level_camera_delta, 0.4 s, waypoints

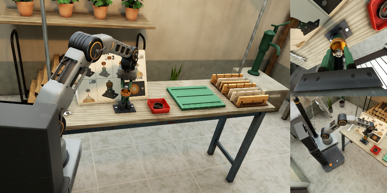R -23 623 1112, 0 100 0, 99 0 -12, 30. Base. Camera 778, 7 52 85, 99 -12 0

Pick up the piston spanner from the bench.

R499488500500500500501 B500500500
